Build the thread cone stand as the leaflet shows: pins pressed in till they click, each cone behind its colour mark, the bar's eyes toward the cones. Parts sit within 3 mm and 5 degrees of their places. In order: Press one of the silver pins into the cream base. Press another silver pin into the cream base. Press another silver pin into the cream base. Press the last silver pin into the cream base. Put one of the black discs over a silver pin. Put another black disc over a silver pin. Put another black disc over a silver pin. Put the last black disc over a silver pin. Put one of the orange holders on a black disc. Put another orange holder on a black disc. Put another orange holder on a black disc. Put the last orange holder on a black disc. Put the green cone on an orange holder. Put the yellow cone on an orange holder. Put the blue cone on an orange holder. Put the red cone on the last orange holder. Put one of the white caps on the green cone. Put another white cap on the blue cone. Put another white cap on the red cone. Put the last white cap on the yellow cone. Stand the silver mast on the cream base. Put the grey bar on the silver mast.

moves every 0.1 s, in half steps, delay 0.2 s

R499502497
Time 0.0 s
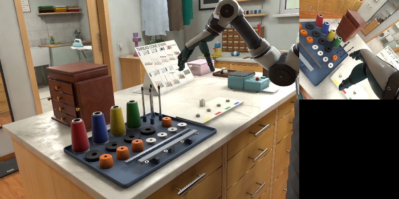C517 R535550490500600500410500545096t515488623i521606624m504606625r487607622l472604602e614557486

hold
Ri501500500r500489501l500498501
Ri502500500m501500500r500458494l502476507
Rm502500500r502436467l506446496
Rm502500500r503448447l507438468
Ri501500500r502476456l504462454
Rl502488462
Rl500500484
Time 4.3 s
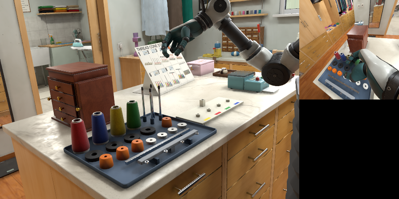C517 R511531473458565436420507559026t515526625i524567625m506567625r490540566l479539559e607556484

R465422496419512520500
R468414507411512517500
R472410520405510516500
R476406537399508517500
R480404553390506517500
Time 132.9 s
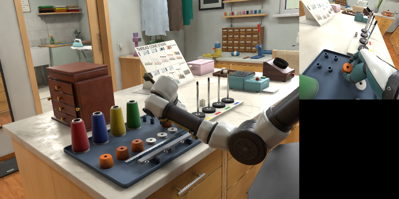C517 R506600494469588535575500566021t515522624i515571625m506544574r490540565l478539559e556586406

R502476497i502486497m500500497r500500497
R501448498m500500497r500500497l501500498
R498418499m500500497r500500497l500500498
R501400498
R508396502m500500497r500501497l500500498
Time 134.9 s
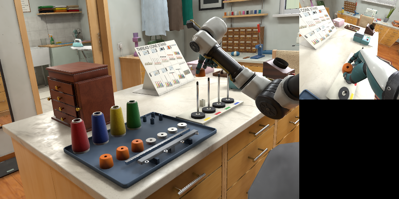C517 R548559525463588528561500580020t515523624i515570625m506545563r490542556l478542551e591569444

R588484563500488500500
R588486563502488501500
R583496560502488501500
R574508552502490501500
R550524537501494498500
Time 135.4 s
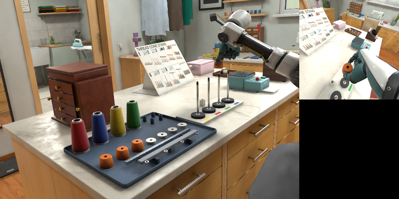C517 R571555542460589524551500586020t515523624i515570625m506545563r490542556l478542551e619553450

R527532521501496498500
R509524508
hold
hold
R499502497
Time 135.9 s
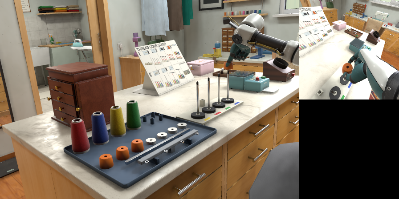C517 R582559551459589521546500589020t515523624i515570625m506545563r490542556l478542551e628545450

hold
hold
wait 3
R498502496
hold
hold
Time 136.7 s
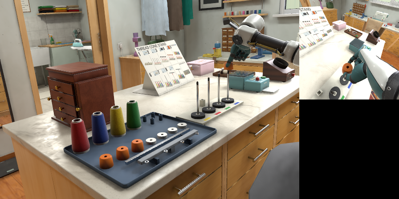C517 R582559551459588522546500589020t515523624i515570625m506545563r490542556l478542551e628546450

hold
R498502496
R496506495
R498508496
R499510497
R499514497
R499522497
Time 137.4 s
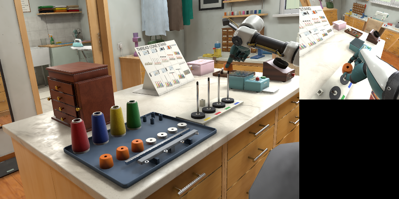C517 R582560550459589522546500589020t515523624i515570625m506545563r490542556l478542551e628546450

R499540497
R499560497
R498580499
R498594499
R498600496
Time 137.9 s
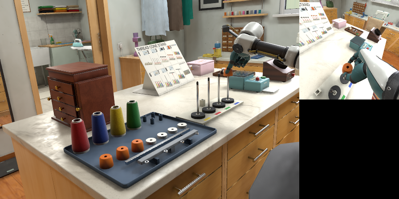C517 R582568550459589522546500589020t515523624i515570625m506545563r490542556l478542551e630548448

R498598496
R499580497
R499560497
R499532497
Rt503514497r500501500
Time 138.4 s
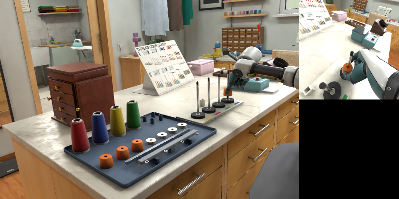C517 R582592550459588522546500589020t514523624i515571625m506545563r490542556l478542551e626560444

hold
R498504499
hold
hold
hold
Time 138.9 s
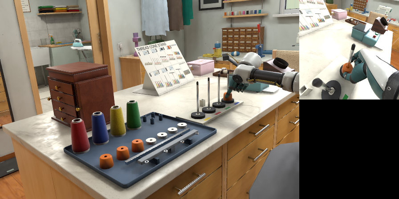C517 R582596550459588522546500589020t515523624i515571625m506545563r490543556l478542551e625562444

R497502498t501507499i501493499
R497500498t499500500i500500501
Rt500498500i500502500
R498496499t500496500i500504500
R498476499t500491500i500508499m500499503r500499502l500499501
R498446499t500492500i500508500m500499506r500497503l501498505
R499414497i500505500m500500507r500498506l500499504
R499394497t500498500m500500506r500499504l501498504
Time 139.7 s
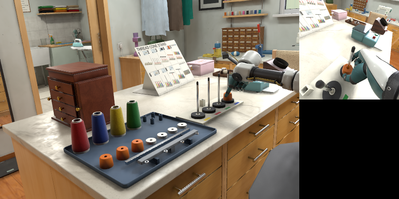C517 R582594550459589522546500589027t515519624i515576625m506544563r490542556l478541551e626561444

R499384497m500500506l501499504
R498384496r500500502l501499504
R492388493500498500500r500500502
R481396489498494499500r500500502
R461424479496488500500r500500502l500500501
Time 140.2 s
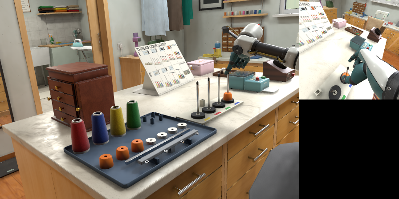C517 R582568550459588522547500588034t515513624i515581625m506544573r490540562l479539558e629548449

R438460468494482499500r500500502
R420502458493476496500r500500502
R407528450492472498500
R402544449492472498500
R403546448492472498500
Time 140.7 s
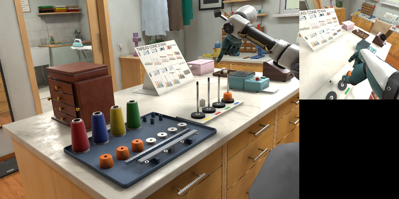C517 R568553543458590512533503594034t515513624i515581625m506544574r490540566l478539560e618549452

R403544448492470498500
R406542447492470498500
R414538449492474498500
R423530450494476499500
R422526443496474500500
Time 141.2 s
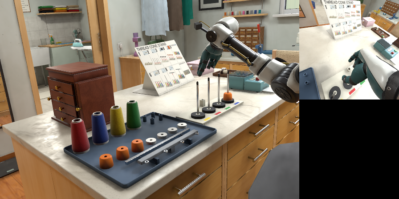C517 R543564529459591494508510599034t515513624i515581625m506544574r490540566l478539560e602560450

R416522437496472500500
R412520429496470500500
R410516424497468501500
R413512419497468501500
R416508418496468502500
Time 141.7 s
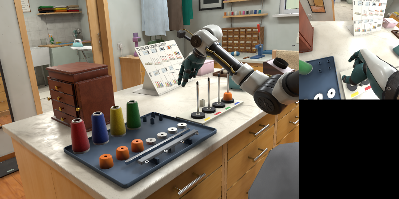C517 R522570513463591481484514598034t515513624i515581625m506544574r490540566l478539560e587567445

R418504415498468503500
R420502411500466504500
R424494409500466504500
R425490407500466504500
R428486405501466505500
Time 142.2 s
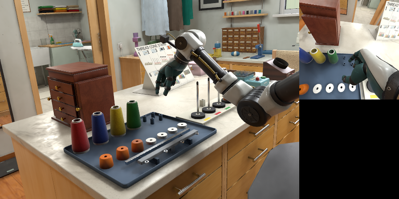C517 R500571492468590470456514589034t515513624i515581625m506544574r490540566l478539560e571572436

R435484401503466506500
R440478400502468508500
R442474397502466508500
R444470398504466509500
R446472399504466509500
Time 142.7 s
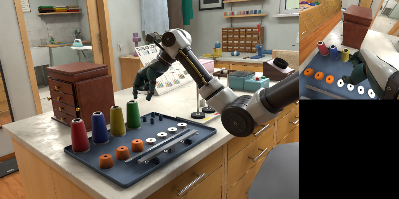C517 R483567467473589462432510572034t515513624i515581625m506544574r490540566l478539560e557575424

R450482403504468509500
R455496411503472506500
R469510435501480505500
R480524456502486504500
R488552470501490503500
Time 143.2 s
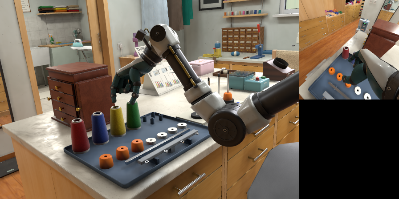C517 R470562443478588459414502551034t515513624i515581625m506544574r490540566l478539560e544574410

R489578475501492503500
R493600484
R498606492
R500592496
R501568498
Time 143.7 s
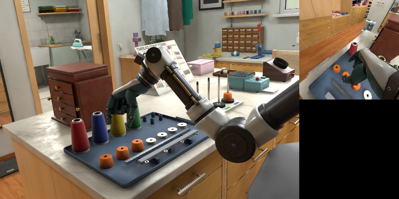C517 R467580437479588458411501545034t515513624i515581625m506544574r490540566l478539560e546581401

R501534498
R501514498
hold
hold
hold
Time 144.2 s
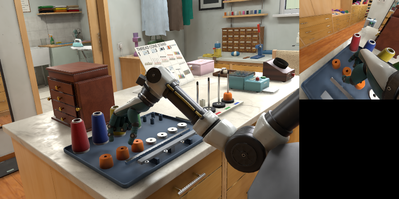C517 R467592437479588458411500545034t515513624i515581625m506544574r490540566l478539560e551586398

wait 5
R502500497
hold
hold
hold
R501524498500498500500
R502544497
R502548497
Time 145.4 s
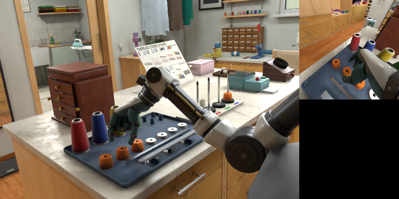C517 R468592437479588458411500545034t515513624i515581625m506544574r490540566l478539560e551586398

R502534497
R501518498
hold
hold
hold
